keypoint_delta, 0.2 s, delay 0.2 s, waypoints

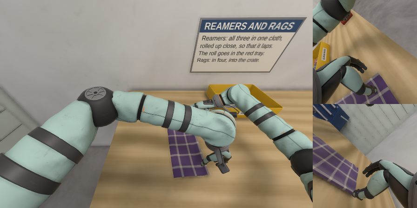R 194 417 405, -27 96 3, -94 -27 18, 49, tips 13 9 105, 18 70 105, 3 71 105. L 194 423 177, -29 96 -5, -94 -30 -18, 50, tips 13 -8 105, 18 -71 105, 3 -70 105. Base. Head 0 30. Camera 491, 0 64 77, 100 0 0

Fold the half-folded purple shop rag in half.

R503483484514501485514507519t500500500i500500500m500500500 L463477515523511473525501507t500500500i500500500m500500500 B500500500 E500499
